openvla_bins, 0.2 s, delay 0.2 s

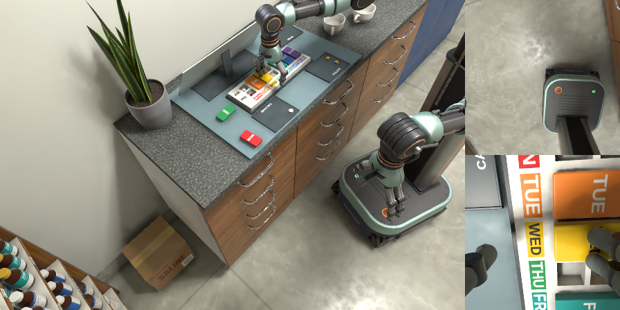R 145 -287 1212, 14 57 81, -70 -52 49, 75, tips 0 -47 145, 12 45 146, -12 45 145. L 367 92 848, 13 56 82, -41 -72 56, 126, tips 0 75 145, 12 -74 147, -12 -74 147. Base. Camera 918, -13 -56 -82

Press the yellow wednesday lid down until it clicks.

128 128 128 128 128 128 158 128 128 128 128 129 128 128 129 129 128 128 128 128 128 128 255 128 128 128 128 128 128 128 128 128 128 128 128
